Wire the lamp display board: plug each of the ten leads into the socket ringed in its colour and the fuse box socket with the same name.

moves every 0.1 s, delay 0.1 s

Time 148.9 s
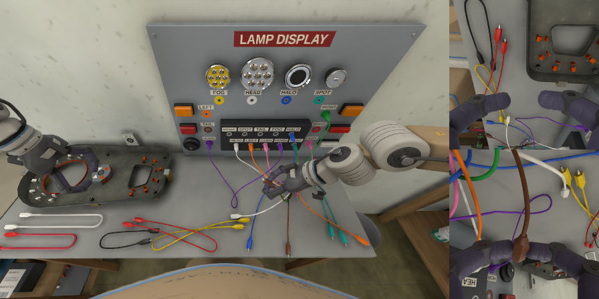C550 R530618315448581527444492418008t500483631i500508629e618547285 L411599308530595503488500599026t500522630i500479630e362524261 E500550

R499488535498537494500t500518487i500476483
R500489535497536494500t500520485i500474480
R501490535496536493500e439473529
R502491536494537493500t500520486e434464523
R503493533495531494500e444469514
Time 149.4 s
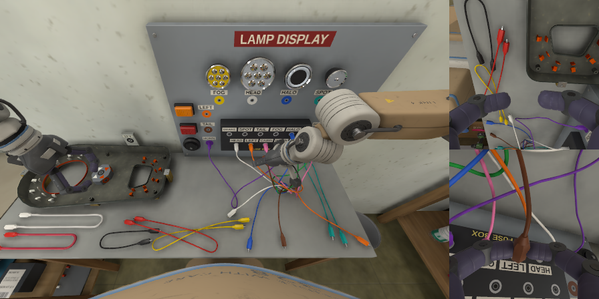C550 R530613334480586546405496468008t500484630i500508629e595537301 L411599308530595503488500599026t500522630i500479630e362524261 E500550

R503496529496521496500e461484507
R503498519497511498500e479495503
R503499508499505499500t500518488i500475483e490498501 L502498498
Rt500516489i500478485
Rt500512492i500483490
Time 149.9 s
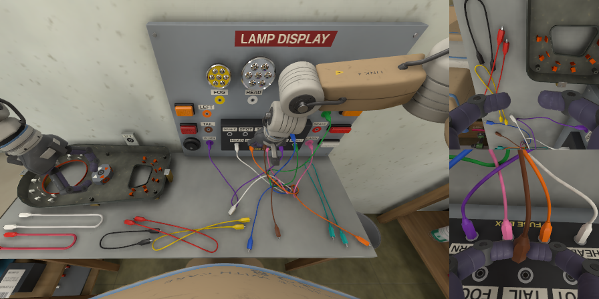C550 R532612347501590543400501501008t500484630i500508629e579528304 L411599308530595503488500599026t500522630i500479630e362524260 E500550

Rt500511493i500485491
Rt500513492i500482489
R500499500500499500500t500516489i500478485
R499497504501495500500t500518488i500476483
R497496508501491501500t500520486i500474480
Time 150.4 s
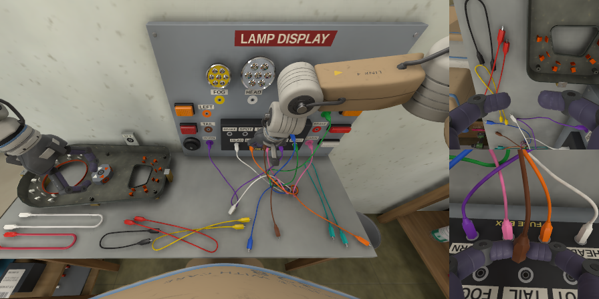C550 R532612347501590544400501501008t500484630i500508629e578528304 L411599308530595503488500599026t500522630i500479630e362524260 E500550

R497495510501489501500
R497496509501491501500
R498497507501494501500
R500498505
R501499505
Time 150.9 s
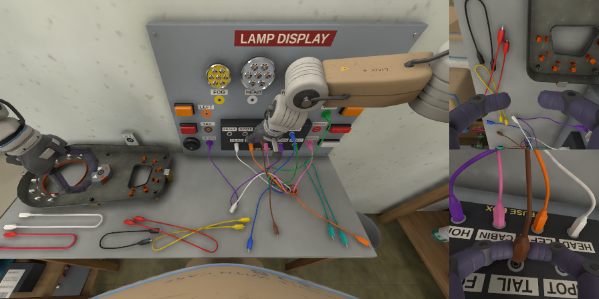C550 R529610352494589545401500486008t500484630i500508629e581528304 L411599308530595503488500599026t500522630i500479630e362524260 E500550

R501499504
R501499502
R501498501
R501498501
R501498501
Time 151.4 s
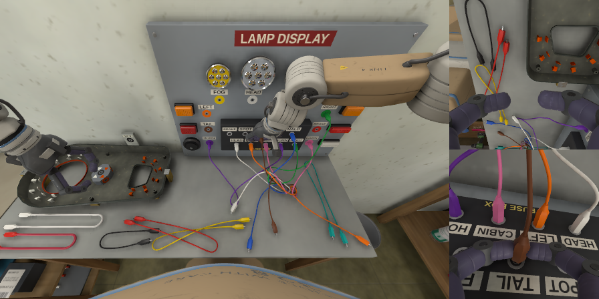C550 R530611354493589545401500486008t500484630i500508629e581529304 L411599308530595503488500599026t500522630i500479630e362524260 E500550

R501498502
R501498504
R501498506
R500497507
R500497509
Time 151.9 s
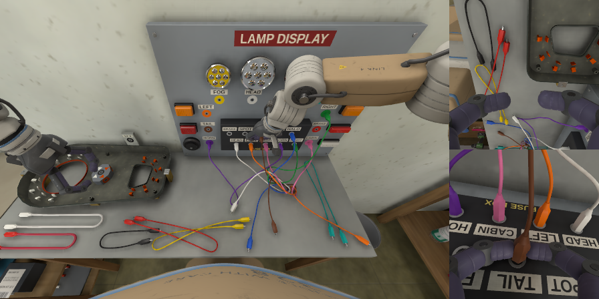C550 R530611355494589545401500486008t500484630i500508629e580529305 L411599308530595503488500599026t500522630i500479630e362524261 E500550

R500496510
R500496510
R500496511
hold
hold
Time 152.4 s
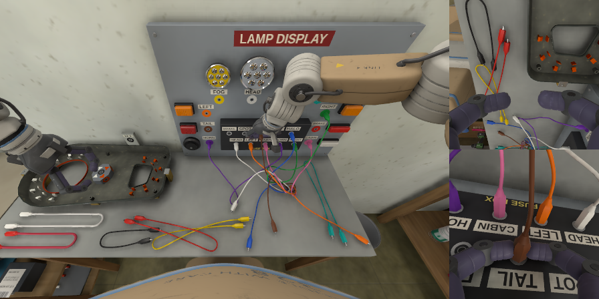C550 R529611358494589544401500486008t500484630i500509629e579529306 L411599309530595504488500599026t500522630i500479630e362524262 E500550

hold
hold
R500497506
R501498501
R501499499500500500500
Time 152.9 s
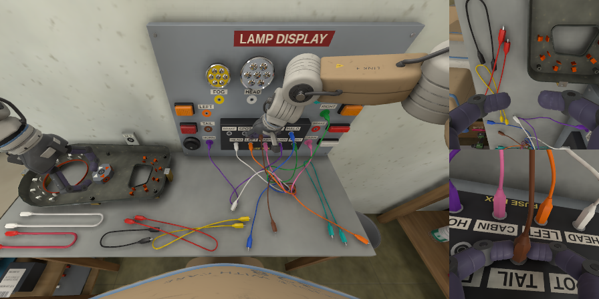C550 R530611358493589545401500486008t500484630i500508629e579529306 L411599309530595504488500599026t500522630i500479630e362524262 E500550

R501499497
R501499497499499500500
hold
hold
hold
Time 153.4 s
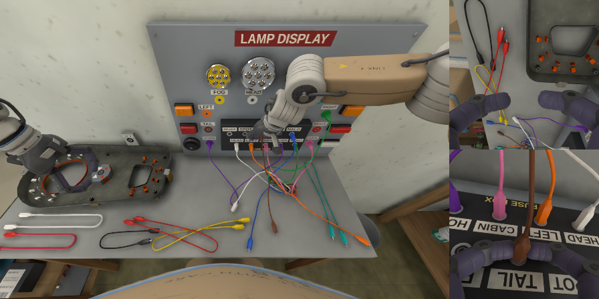C550 R530611356493589545401500485007t500484630i500508629e581529304 L411599308530595503488500599026t500522630i500479630e362524260 E500550

R501499499t500515491i500479486
Rt500505497i500492496
Rt500499500i500500501
Rt500497499i500502500
R501500500t500496499i500504500
R501499499t500495500i500509500
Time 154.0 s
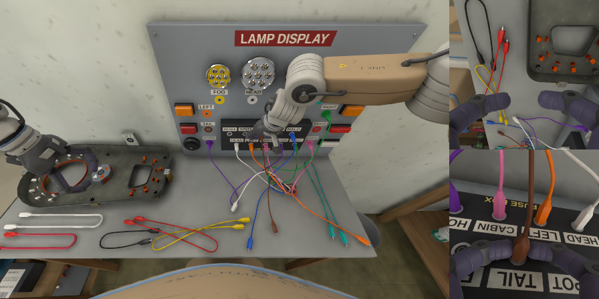C550 R530610356493589544401500485012t500482630i500510630e581529304 L411599308530595503488500599026t500522630i500479630e362524260 E500550

R502493496t500497500i500510501
R502486492t500502500i500506501
R501481488500496500500t500503500
R500480484499491501500t500500501i500502500
R497482479498480501500t500499500i500502500
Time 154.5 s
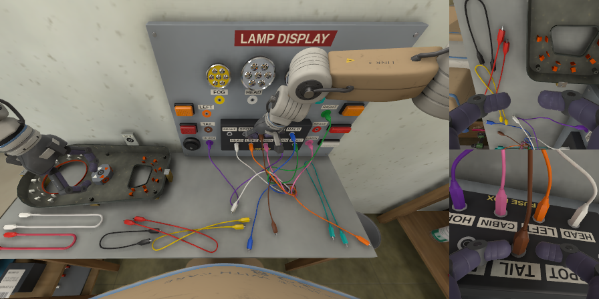C550 R530607354492589544401500483023t500480630i500519630e582526303 L411599308530595503488500599026t500522630i500479630e362524260 E500550

R494488475496471501500e522491493
R491494475496465500500
R489499476496463499500
R489505477496463499500
R489508478496463498500
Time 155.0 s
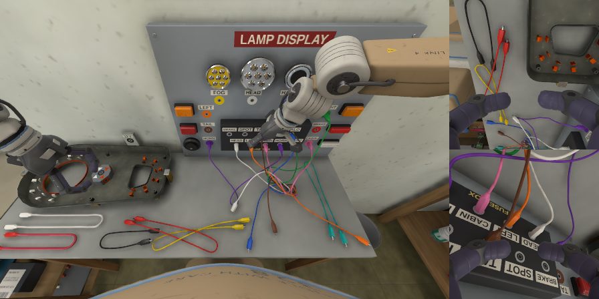C550 R525602342474591531421498438025t500479630i500521631e592523300 L411599308530595503488500599026t500522630i500479630e362524260 E500550

R490510477497463497500
R489512477497463497500
R489514477498463497500e483499505
R489515478499463497500e477500506
R489517477500463496500e474500506
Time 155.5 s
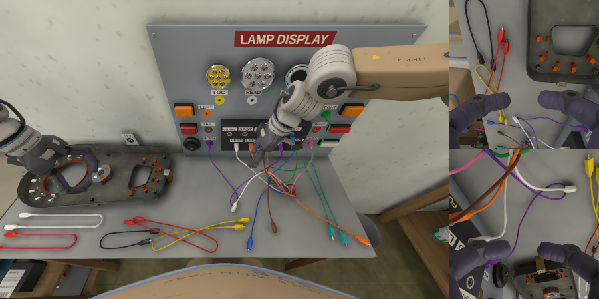C550 R519608331466594505475496403025t500479630i500521631e588525302 L411599308530595503488500599026t500522630i500479630e362524260 E500550

R489519477500464496500
R489521477501464496500
R489522477502463496500
R489525477503463497500
R489528477504464497500
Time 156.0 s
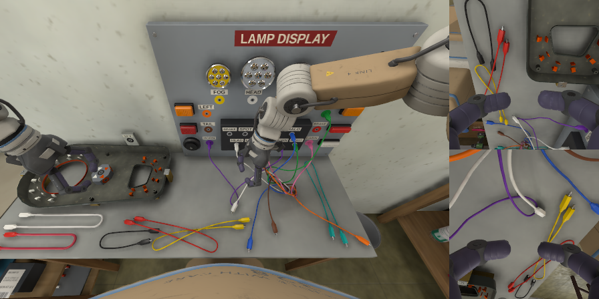C550 R513619319477596487538497408025t500479630i500521631e573526304 L411599308530595503488500599026t500522630i500479630e362524260 E500550

R490532477504465498500
R490534478504468499500
R493534483504476499500
R495531488503484500500
R499518494502492500500
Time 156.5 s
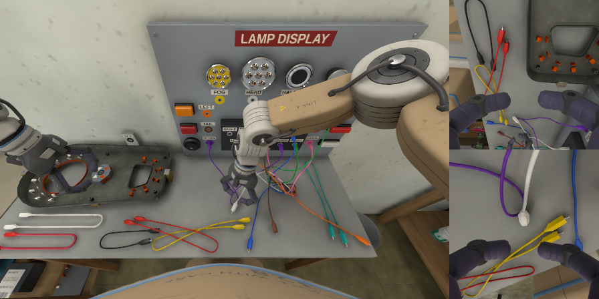C550 R508636309489598483582499443025t500479630i500521631e557533304 L411599308530595503488500599026t500522630i500479630e362524260 E500550

hold
R501499499
R501499499
R501501499
R501509500501501500500e498514501
